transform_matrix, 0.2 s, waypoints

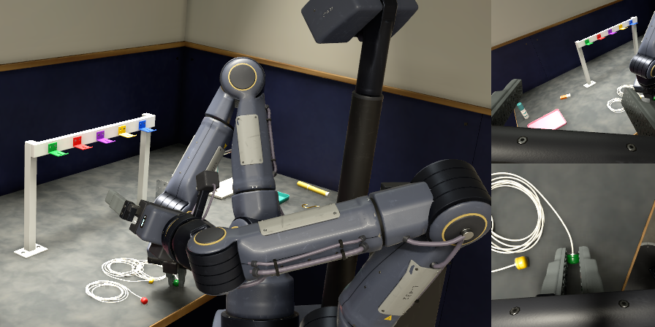R 190 -367 21, -18 -39 -90, -91 42 0, 13. L 344 69 378, 25 -96 -7, -90 -21 -37, 110. Camera 531 1136 823, -29 -90 -32, -96 27 10
right matrix: -0.374 -0.909 -0.185 0.190 -0.819 0.417 -0.394 -0.367 0.436 0.004 -0.900 0.021; gripper: 0.013
left matrix: -0.343 -0.905 0.253 0.344 -0.158 -0.210 -0.965 0.069 0.926 -0.371 -0.070 0.378; gripper: 0.110

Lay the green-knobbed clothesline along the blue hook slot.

right matrix: -0.307 -0.934 -0.182 0.186 -0.839 0.356 -0.412 -0.377 0.450 0.026 -0.893 0.033; gripper: 0.000
left matrix: -0.344 -0.904 0.253 0.344 -0.157 -0.210 -0.965 0.070 0.926 -0.372 -0.070 0.378
